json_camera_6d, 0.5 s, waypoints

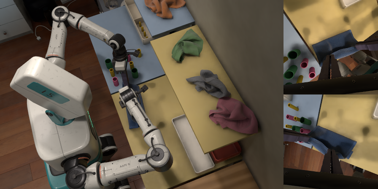R -58 51 1538, -1 15 99, 45 88 -13, 3. L -80 -55 1603, 13 73 67, -6 68 -73, 4. Base. Camera 1515, -9 -47 -88
{"right": {"position": [-0.058, 0.051, 1.538], "rotation": [0.894, -0.441, 0.079, 0.447, 0.884, -0.132], "gripper": 0.003}, "left": {"position": [-0.080, -0.055, 1.603], "rotation": [0.990, -0.059, -0.130, -0.056, 0.679, -0.732], "gripper": 0.004}, "base": [0.000, 0.000, 0.000]}

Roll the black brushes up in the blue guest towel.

{"right": {"position": [0.014, 0.033, 1.533], "rotation": [0.869, -0.481, -0.117, 0.450, 0.866, -0.217], "gripper": 0.000}, "left": {"position": [-0.011, -0.071, 1.600], "rotation": [0.941, -0.189, -0.279, -0.050, 0.740, -0.671], "gripper": 0.004}, "base": [0.000, 0.000, 0.000]}
